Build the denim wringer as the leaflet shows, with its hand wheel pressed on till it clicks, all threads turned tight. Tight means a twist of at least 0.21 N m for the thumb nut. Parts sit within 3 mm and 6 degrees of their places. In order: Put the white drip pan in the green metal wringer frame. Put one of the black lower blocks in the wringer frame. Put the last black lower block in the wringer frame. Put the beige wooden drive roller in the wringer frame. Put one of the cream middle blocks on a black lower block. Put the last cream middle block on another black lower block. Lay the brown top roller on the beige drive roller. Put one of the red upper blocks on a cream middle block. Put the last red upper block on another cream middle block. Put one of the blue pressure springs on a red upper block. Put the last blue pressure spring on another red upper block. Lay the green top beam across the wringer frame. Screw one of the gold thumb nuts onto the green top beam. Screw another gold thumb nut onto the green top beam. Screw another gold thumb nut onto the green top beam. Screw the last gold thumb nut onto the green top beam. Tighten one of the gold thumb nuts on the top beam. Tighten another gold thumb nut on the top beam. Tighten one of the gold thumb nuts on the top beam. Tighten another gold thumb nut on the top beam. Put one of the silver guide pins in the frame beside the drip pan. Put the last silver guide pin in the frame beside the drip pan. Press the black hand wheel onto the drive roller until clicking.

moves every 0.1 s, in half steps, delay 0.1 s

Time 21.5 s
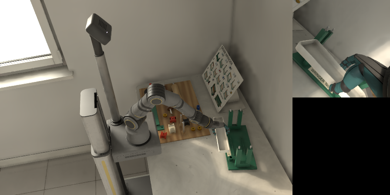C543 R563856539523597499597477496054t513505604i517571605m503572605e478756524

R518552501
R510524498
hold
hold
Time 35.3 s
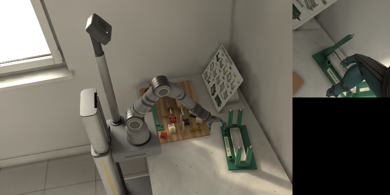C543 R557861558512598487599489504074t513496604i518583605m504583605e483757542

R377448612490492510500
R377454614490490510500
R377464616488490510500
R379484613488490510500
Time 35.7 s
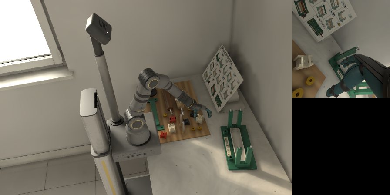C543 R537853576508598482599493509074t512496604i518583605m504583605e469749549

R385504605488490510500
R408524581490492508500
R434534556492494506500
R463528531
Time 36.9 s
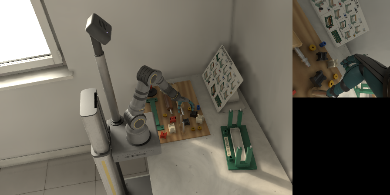C543 R517856595504597475599499515074t513496604i518583605m504583605e466749557

hold
hold
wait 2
R500522498t500506500i500494500m500495500
R500544498500502502500t500511500i500488500m500489500
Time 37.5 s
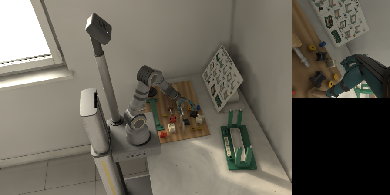C543 R517856594504597475599499515074t513496604i518583605m504583605e466749557

R500564498500504502500t500512500i500488500m500488500
R500570498500506502500t500503500i500498500m500499500
R500566498t501512499i500492500m500496499
R500558498t500503500i500497500m499497500
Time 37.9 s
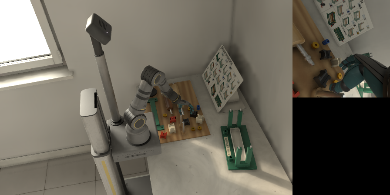C543 R517865594503597474599500514053t513507605i518572605m504572605e472753561

R500548498t500509500i500493500m500495500
R500542498t500498500i500501500m500498500
R500538498
R500536498
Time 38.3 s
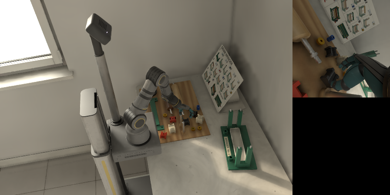C543 R517873594503597474599500512042t513513605i518567605m504569605e477758565

R500536500t500498500
R502532500
R500524498
hold
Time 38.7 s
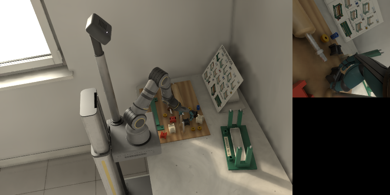C543 R517879594503597474599500512047t513510604i518569605m504569605e481762568

R500504498
hold
hold
Rt500505500i500495500m500495500
hold
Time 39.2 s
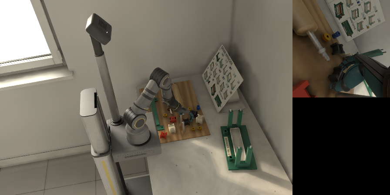C543 R517881594503597474599500512047t513510604i518569605m504569605e481764568

Rt500505500i500495500m500495500
Rt500504500i500495500m500495500
Rt500504500i500495500m500495500
Rt500501500i500495500m500495500
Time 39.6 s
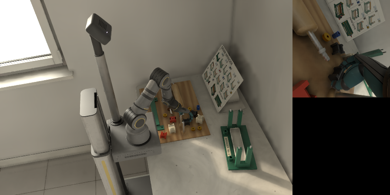C543 R517881594503597474599500512036t513515605i518563605m504563605e481764568

Rt500505499i500497499m500499499
Rt501516497i500491498m500497499
Rt502526493i500486496m500494498
Rt502527492i499484496m500492498
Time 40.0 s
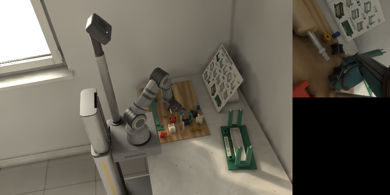C543 R517881594503597474599500512033t513515604i518561605m504561605e481764568

Rt502527492i499482495m500490497
hold
hold
hold
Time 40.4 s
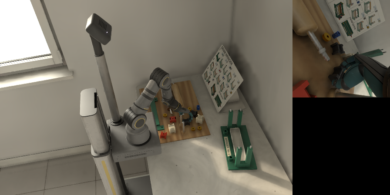C543 R517881594503597474599500512031t513517604i517561605m504561605e481764568

hold
R502494498
R502478498
R502460500
R500446502500496498500
R500442506500488498500
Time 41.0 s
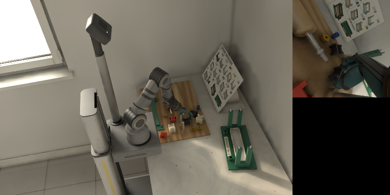C543 R517879594503597474599500513031t513517604i517561605m504561605e480762567

R505442520500468500500
R515442532500446500500
R541436529500426500500
R564432512500416500500
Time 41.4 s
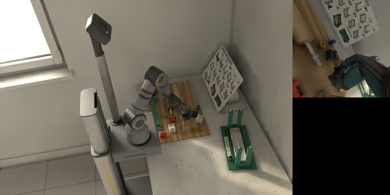C543 R518869597507597475597500526031t513517604i517561605m504561605e475756563

R578432488500420500500
R583434468500430500500
R583440456500442500500
R581442450500450500500
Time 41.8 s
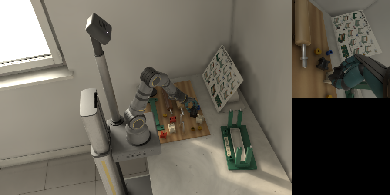C543 R529859598517597481576500565031t513517604i517560605m504561605e470750554

R577446450500456502500
R575446450500460500500
R584440446500458500500
R596430439500454500500e530518437
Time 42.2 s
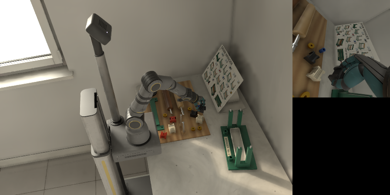C543 R541850591521597485556500583031t513517604i517560605m504561605e472750543

R610418431500450500500e538526445
R616410429502448500500e547534455
R614412435502450500500
R608416443502454500500
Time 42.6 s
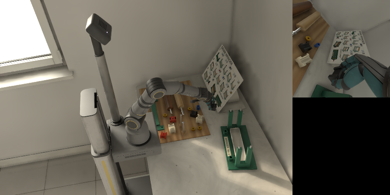C543 R558838581524597491533500595031t513517604i517560605m504561605e478753533

R599430455500460500500
R593444467500470500500
R589476481500480498500
R584506492
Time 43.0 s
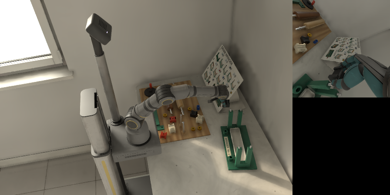C543 R574826573525597498509500600031t513517604i517560605m504561605e489763530

R570534498
R552546502
R530536501
R514520500
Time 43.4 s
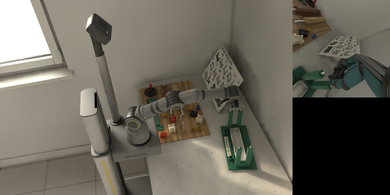C543 R586829572525597499505500600031t513517604i517560605m504561605e499776533

hold
hold
hold
hold
hold
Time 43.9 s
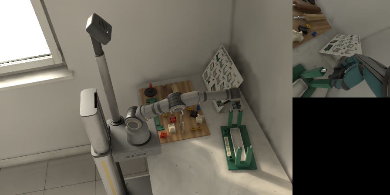C543 R588832572526597499505500600031t513517604i517560605m504561605e501779534

hold
R498496500
hold
hold
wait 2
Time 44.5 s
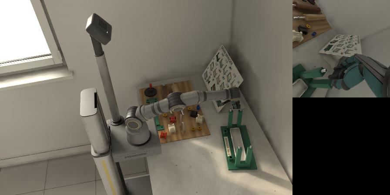C543 R588831572526597499505500600031t513517604i517560605m504561605e500778534

R504506498500500508500
R506512498498500514500
R504526498498500516500
R502534500
R500536498
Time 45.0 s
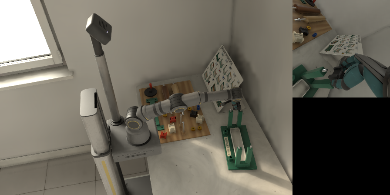C543 R588833572521598498505501600031t513517604i517560605m504561605e503783536

R500534498
R500526498
R500520500
R500512500
